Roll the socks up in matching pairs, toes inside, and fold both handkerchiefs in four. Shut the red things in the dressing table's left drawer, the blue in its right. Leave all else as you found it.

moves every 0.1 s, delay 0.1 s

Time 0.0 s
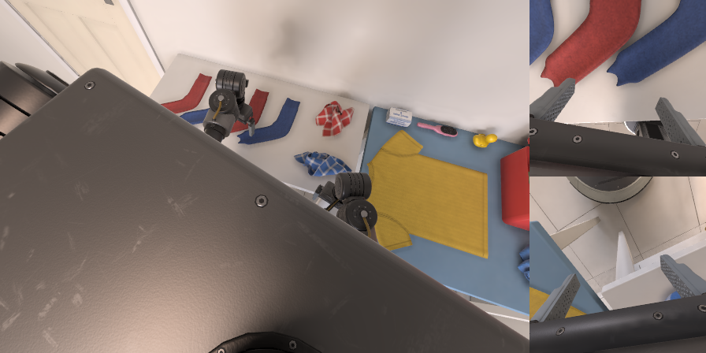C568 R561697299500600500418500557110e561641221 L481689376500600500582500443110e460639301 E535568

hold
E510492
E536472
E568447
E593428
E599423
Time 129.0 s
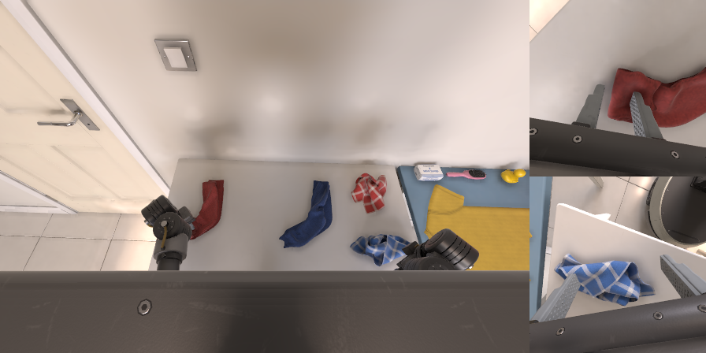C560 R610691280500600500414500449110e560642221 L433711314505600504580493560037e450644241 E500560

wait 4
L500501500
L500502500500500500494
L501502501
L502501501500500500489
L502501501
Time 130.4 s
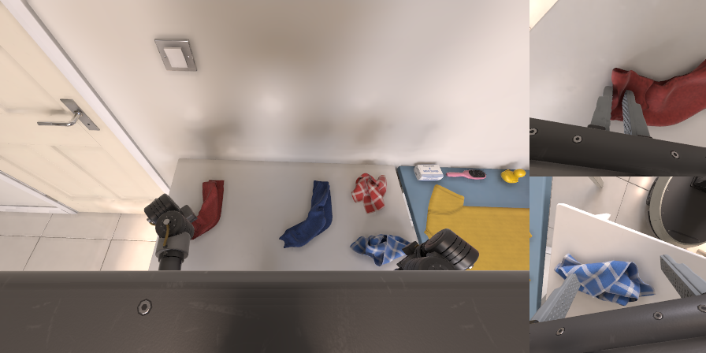C560 R610691280500600500414500449110e560642221 L435712316506600504580493560010e450644242 E500560

L503502502500500500492
L502502501
hold
L501502500
hold
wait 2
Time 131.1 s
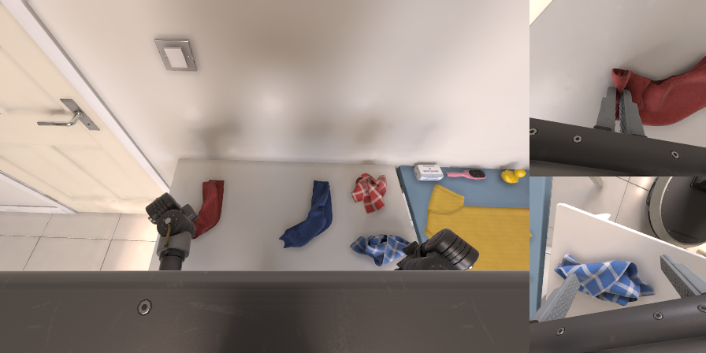C560 R610691280500600500414500449110e560642221 L436712316506600504579493560008e451644243 E500560

L501498501498500502500
L501493501497499504500
L501488502495498507500
L502485502493498508500
L503487502492497509500
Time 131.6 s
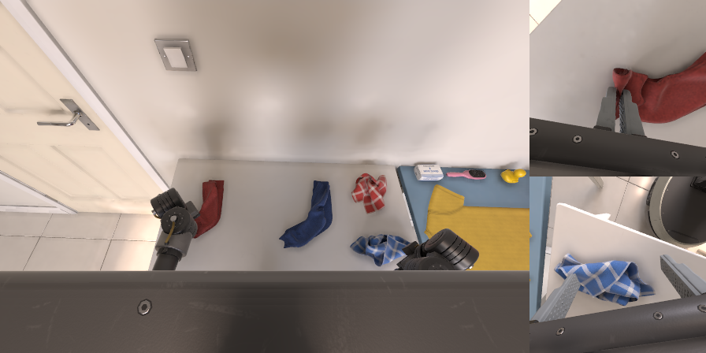C560 R610691280500600500414500449110e560642221 L437707317496600497578505562008e436644246 E500560

L504490502492496508500
L505492504492496508500
L505493505492496508500
L505493506492496508500
L506494506492496508500
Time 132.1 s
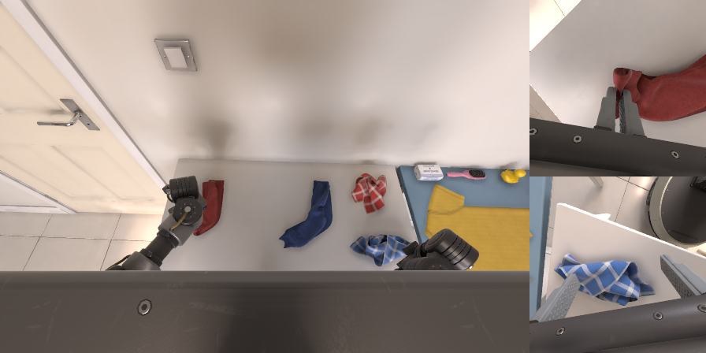C560 R610691280500600500414500449110e560642221 L439702319480596481570528566007e424641261 E500560

L506495506492495508500
L506497506492495508500
L506499507492495508500
L507501507491495507500
L507502506491496507500
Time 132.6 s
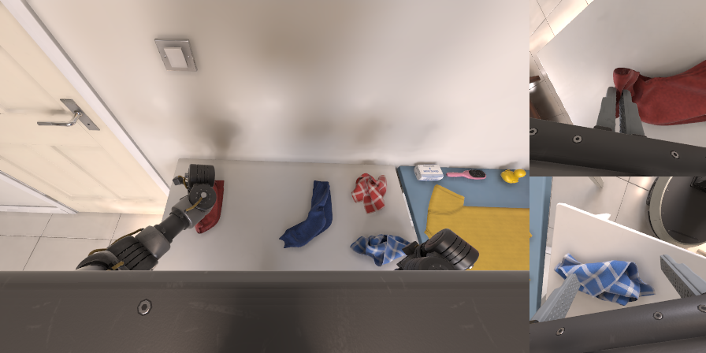C560 R610691280500600500414500449110e560642221 L442702322469589466560546566007e430637275 E500560

L507504506492496507500
L506505506492496507500
L506505506492496507500
L505506507492497507500
L505507506491499507500
